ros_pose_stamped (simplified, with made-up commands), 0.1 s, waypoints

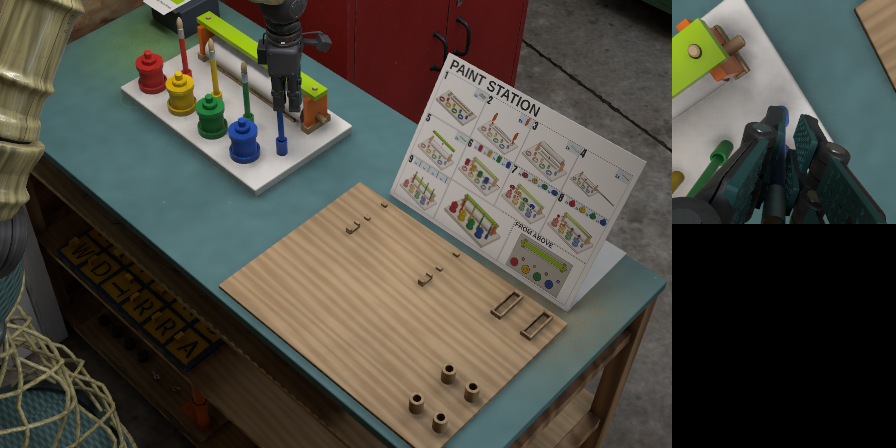R 737 -84 164, 1 1 -100, -72 -70 -1, 11. Base. Camera -153 -1259 1407, 44 51 -73, 76 -65 0
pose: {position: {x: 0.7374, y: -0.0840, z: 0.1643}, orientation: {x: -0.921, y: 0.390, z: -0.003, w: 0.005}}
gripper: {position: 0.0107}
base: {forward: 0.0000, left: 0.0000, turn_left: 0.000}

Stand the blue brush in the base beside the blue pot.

pose: {position: {x: 0.7374, y: -0.0840, z: 0.1483}, orientation: {x: -0.920, y: 0.393, z: 0.001, w: 0.003}}
gripper: {position: 0.0000}
base: {forward: 0.0000, left: 0.0001, turn_left: 0.000}
